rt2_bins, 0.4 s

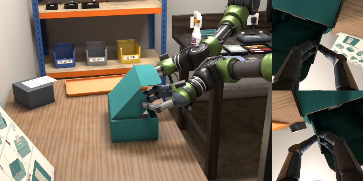R 422 -110 125, 94 22 -28, -16 96 22, 0, tips 0 -7 144, 12 6 146, -12 8 147. L 413 91 123, 95 -13 -28, 7 97 -22, 0, tips 0 7 144, 12 -5 146, -12 -8 146. Base. Camera 513 1135 596, -6 -92 -38, -100 8 -2

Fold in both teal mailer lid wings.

0 123 128 114 129 95 129 255 128 128 128 128 128 128 128 128 128 124 128 114 130 94 129 255 128 128 128 128 128 128 128 128 128 128 128 128
